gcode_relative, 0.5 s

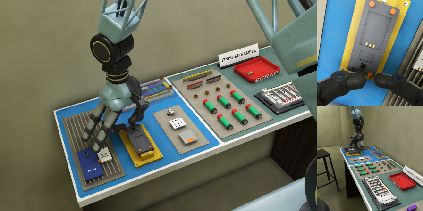R 672 133 42, 1 -1 -100, -26 97 -1, 12, tips 0 -19 158, 30 125 157, 0 16 160, -30 125 157. Base. Camera -24 287 670, 73 -28 -62, -40 -91 -7

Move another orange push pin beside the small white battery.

G91 G1 X0.1 Y0.5 Z-4.5 A0.5 B0.1 C0.0 S9.2
M100 (thumb) 0.0 2.6 0.9
M100 (middle) 0.0 -2.1 0.1
